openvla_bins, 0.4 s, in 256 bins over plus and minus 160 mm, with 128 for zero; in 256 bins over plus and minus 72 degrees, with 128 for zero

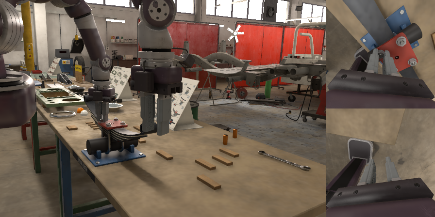R -15 37 582, -2 98 21, 79 14 -60, 28. L -245 39 1148, -2 98 20, 97 7 -23, 16. Base. Camera 425, 2 -98 -20

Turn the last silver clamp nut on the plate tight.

128 128 128 128 128 128 76 128 128 128 128 128 128 78 128 128 128
